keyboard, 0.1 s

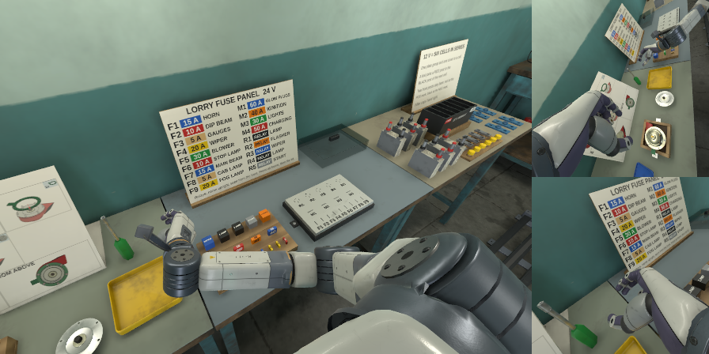R -283 548 403, -77 54 33, 36 -5 93, 46, tips 15 16 124, 24 77 125, 6 78 125, -10 40 66, -21 39 60. L -574 305 60, -1 100 0, -31 0 -95, 27, tips 15 -17 124, 15 -76 125, 6 -44 74, -10 -40 66, -21 -39 60. Base. Head -41 42. Camera 654, 0 67 74, 100 0 0

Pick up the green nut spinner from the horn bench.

R> a7 r1 s10 k1 x1
